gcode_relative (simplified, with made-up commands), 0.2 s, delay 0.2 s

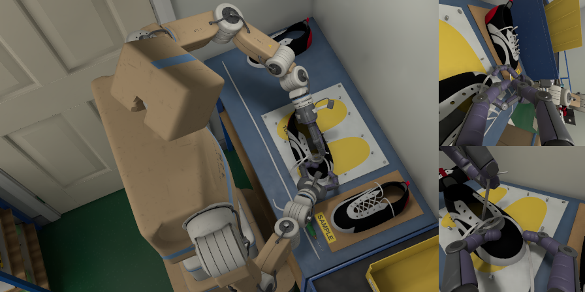R 416 -32 43, 68 57 -46, 59 -80 -12, 34, tips 0 -25 130, 0 25 131. L 415 -8 134, 1 -86 -52, -34 -49 80, 0, tips 0 7 147, 0 -9 148. Base. Camera 51 -580 1660, 5 43 -90, 92 -37 -12

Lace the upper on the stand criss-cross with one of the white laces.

T1 G91 G1 X0.0 Y0.0 Z0.0 A0.0 B0.0 C0.0 S34.7
T2 G91 G1 X0.9 Y-25.5 Z21.7 A-4.0 B-4.9 C-1.9 S0.0
